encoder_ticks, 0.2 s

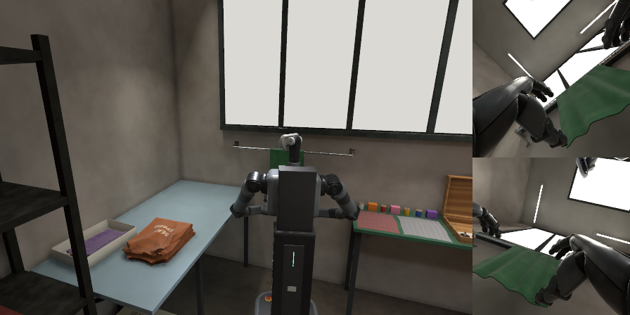R joints 20 40 -50 83 -132 -80 151, 529 -80 954, 88 26 39, -43 9 90, 80, tips 17 -2 124, 28 95 125, 6 94 125, -17 95 121. L joints 19 28 -39 71 -135 -83 163, 574 106 957, 88 -16 44, 43 -10 -90, 80, tips 16 1 124, 28 -95 125, 6 -95 124, -17 -95 121. Torso joints 597. Base. Camera -1390 151 1680, 96 12 -26, 12 -99 -1
2271,2500,1474,2996,541,1141,3762,80,17,-2,124,28,95,125,6,94,125,-17,95,121,2266,2364,1601,2857,508,1102,3903,80,16,1,124,28,-95,125,6,-95,124,-17,-95,121,597,0,0,2048

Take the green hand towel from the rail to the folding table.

2294,2480,1473,2940,514,1106,3777,80,17,-2,124,28,94,125,6,94,125,-17,94,121,2307,2342,1582,2780,512,1036,3919,80,16,2,124,28,-95,125,6,-95,124,-17,-95,121,598,0,0,2048
